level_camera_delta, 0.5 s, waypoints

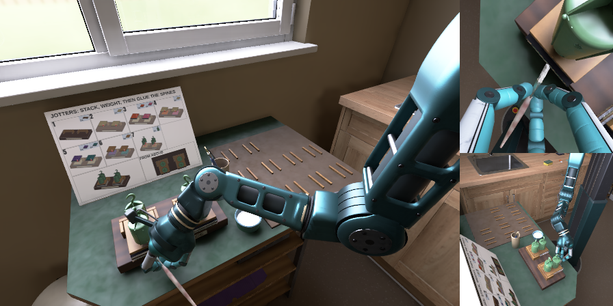R -165 510 281, -35 94 3, 65 22 73, 1, tips 0 -14 151, 4 2 152, -6 4 152. Base. Camera 551, -1 59 81, 100 2 0

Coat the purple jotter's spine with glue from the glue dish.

R517500501500500500509t500517491i478488483m522487483 B500500500
